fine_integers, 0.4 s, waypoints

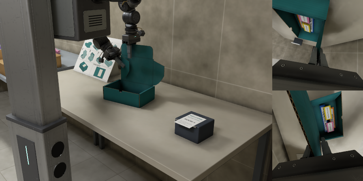R 558 24 1011, 0 0 -100, -100 1 0, 26. L 558 77 948, -3 -82 -57, 100 -2 -2, 7. Base. Camera -715 -850 1353, 79 52 -34, 55 -83 0
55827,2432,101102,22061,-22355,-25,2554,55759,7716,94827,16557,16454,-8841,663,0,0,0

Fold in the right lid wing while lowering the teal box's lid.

55772,-6785,101849,22339,-22630,-532,2554,55764,7679,94826,16558,16464,-8843,29,-2,-1,-5
